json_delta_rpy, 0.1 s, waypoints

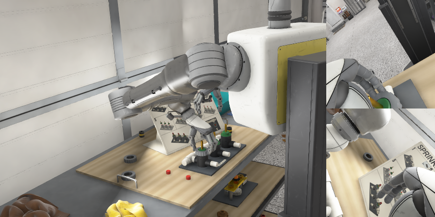R 606 -161 200, 0 0 -100, 55 84 0, 76, tips 11 5 134, 26 97 136, 7 97 136, -11 43 71. L 469 -9 92, 1 0 -100, 86 50 0, 52, tips 13 -16 134, 26 -85 135, 6 -84 135, -11 -46 60. Base. Camera -700 833 741, 83 -47 -30, -52 -85 -7

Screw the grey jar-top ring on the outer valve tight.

{"right": {"position": {"x": 0.0, "y": -0.4, "z": 0.2}, "grip": 0.73, "thumb": {"thumb_x": -0.1, "thumb_y": 0.6, "thumb_z": -0.2}, "index": {"index_x": 0.0, "index_y": -0.7, "index_z": -0.1}, "middle": {"middle_x": 0.0, "middle_y": 0.7, "middle_z": 0.0}, "ring": {"ring_x": 0.0, "ring_y": 0.0, "ring_z": 0.1}}, "left": {"position": {"x": -0.9, "y": 0.9, "z": 0.7}, "rotation": {"roll": 0.0, "pitch": 0.2, "yaw": 0.5}, "grip": 0.37, "thumb": {"thumb_x": 0.0, "thumb_y": -5.1, "thumb_z": 0.0}, "index": {"index_x": 0.0, "index_y": 3.0, "index_z": 0.0}, "middle": {"middle_x": 0.0, "middle_y": 3.0, "middle_z": 0.0}, "ring": {"ring_x": 0.1, "ring_y": 1.1, "ring_z": 1.1}}, "base": {"forward": -0.1, "left": 0.3, "turn_left": -0.1}}
